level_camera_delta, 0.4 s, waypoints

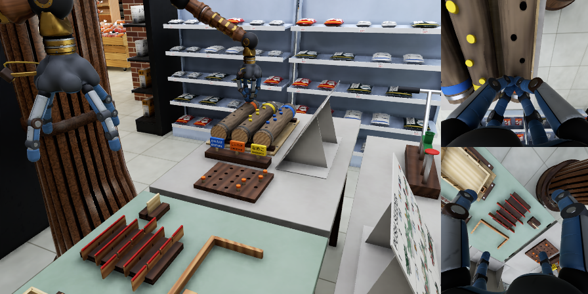R -325 281 707, 0 100 0, 48 0 87, 195, tips 0 -110 179, 109 0 179, 0 109 179, -109 0 179. L 136 492 1698, 0 100 0, -95 0 -31, 3, tips 0 10 181, 11 -1 181, 0 -12 181, -12 0 181. Base. Camera 621, -1 41 91, 100 2 0

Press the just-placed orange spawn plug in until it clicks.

R500500500500500500500 L499515500500500500497t500489494i486501492m500513493r513501493 B499500500
